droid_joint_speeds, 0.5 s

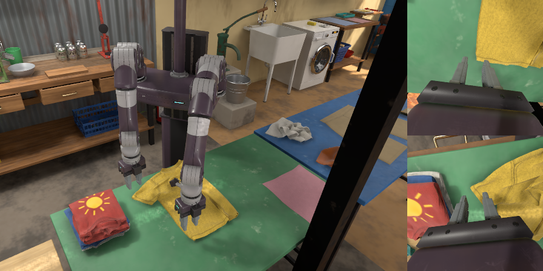R joints -24 71 -4 100 0 14 -31, 434 -25 882, 0 0 -100, -82 57 0, 34. L joints 7 73 11 59 0 36 40, 564 250 884, 1 0 -100, -73 68 -1, 34. Torso joints 854. Base. Camera 1235 426 1709, -82 -18 -55, -25 97 6

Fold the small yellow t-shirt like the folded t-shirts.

[-0.03, 0.08, 0.00, -0.09, 0.02, 0.00, -0.11, 0.63, 0.01, 0.08, -0.02, -0.08, -0.01, 0.02, 0.10, 0.63, 0.000, 0.000, 0.000, 0.000]
